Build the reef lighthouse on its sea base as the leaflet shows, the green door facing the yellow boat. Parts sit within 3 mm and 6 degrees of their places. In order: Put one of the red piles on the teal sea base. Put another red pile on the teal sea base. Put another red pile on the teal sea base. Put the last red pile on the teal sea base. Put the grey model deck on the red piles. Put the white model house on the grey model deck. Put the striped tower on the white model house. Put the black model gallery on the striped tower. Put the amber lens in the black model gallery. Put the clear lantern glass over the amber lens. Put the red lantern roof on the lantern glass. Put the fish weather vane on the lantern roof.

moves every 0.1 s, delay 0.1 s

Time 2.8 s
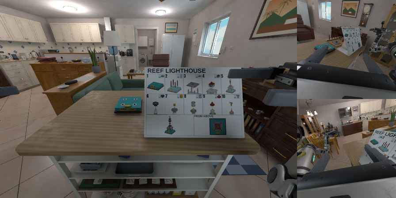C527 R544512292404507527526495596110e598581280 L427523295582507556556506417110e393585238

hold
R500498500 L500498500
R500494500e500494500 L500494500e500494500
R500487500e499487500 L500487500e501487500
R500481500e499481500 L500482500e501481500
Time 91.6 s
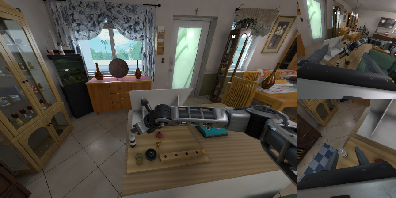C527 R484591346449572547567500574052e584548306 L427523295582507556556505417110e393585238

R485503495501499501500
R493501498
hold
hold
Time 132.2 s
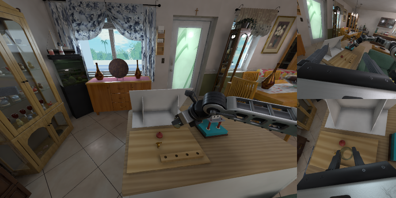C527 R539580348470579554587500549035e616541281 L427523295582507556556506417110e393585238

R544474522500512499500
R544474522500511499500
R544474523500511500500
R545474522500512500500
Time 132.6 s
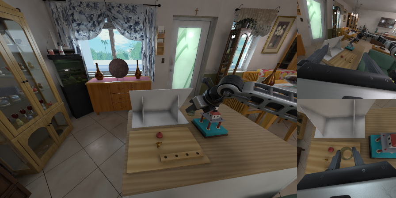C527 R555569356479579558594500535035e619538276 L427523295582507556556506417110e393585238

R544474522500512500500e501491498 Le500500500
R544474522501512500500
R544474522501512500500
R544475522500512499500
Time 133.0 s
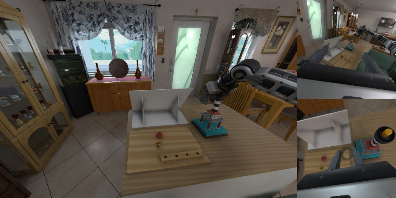C527 R575558366488579561598500518035e620535275 L427523295582507556556506417110e393585238

R543474522500511499500
R542475520500511500500
R539478519501510500500
R533487516501508499500
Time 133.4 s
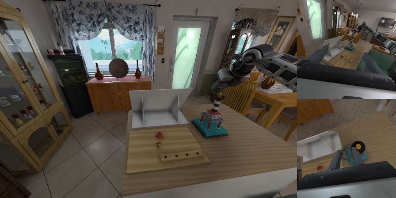C527 R596546376500579561600501499035e617532279 L427523295582507556556506417110e393585238

R525498512500507499500
R514506507
R506509503
R502507500
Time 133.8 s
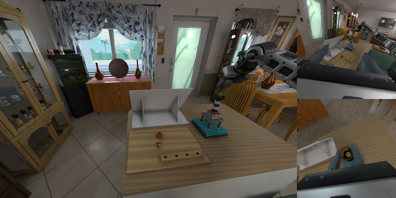C527 R605545381505579561600500492035e615531282 L427523295582507556556505417110e393585238

R500503500
hold
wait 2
R499504501500501500500
R498507502
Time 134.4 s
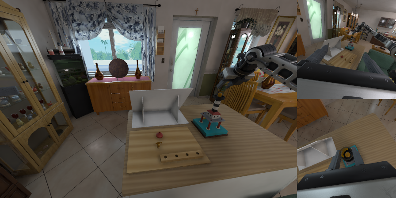C527 R605547381505579561600500492035e615532282 L427523295582507556556506417110e393585238

R498506502
hold
hold
hold
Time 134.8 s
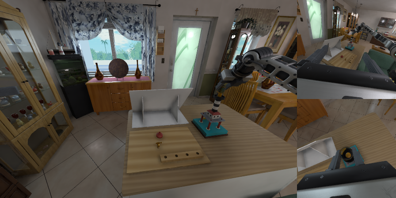C527 R605549381506579561600500491035e615532282 L427523295582507556556506417110e393585238

hold
R500501500
R500503500
R500504500
R500505500
R500506500
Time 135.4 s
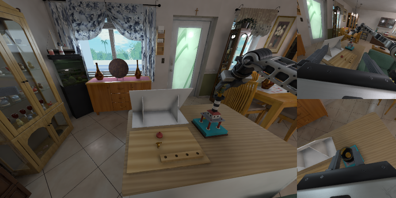C527 R605550381506579561600500491035e615533282 L427523295582507556556506417110e393585238

R500506500
R500505500
R500505500
R500506500
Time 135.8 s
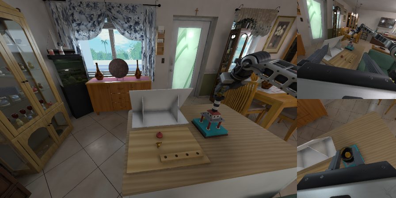C527 R605553381506579561600500491035e616534281 L427523295582507556556506417110e393585238

R500506500
R500505500
R500505500
R500506500
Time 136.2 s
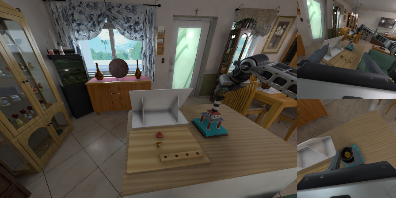C527 R605555381506579561600500491035e616534281 L427523295582507556556506417110e393585238

R501506500
R501509500
R500501501500500500500
R501501501499500500500
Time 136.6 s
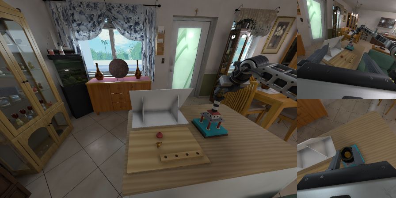C527 R605555382506578562600500491035e617535281 L427523295582507556556506417110e393585238

hold
R500501500
hold
hold
R500494500
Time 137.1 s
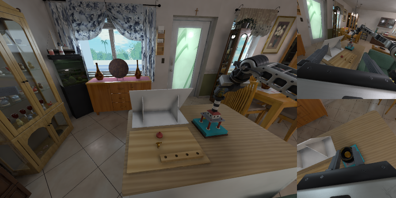C527 R605555382506578562600500491035e616535281 L427523295582507556556506417110e393585238

R501487500
R500481500500500501500
R499481499
R499487493
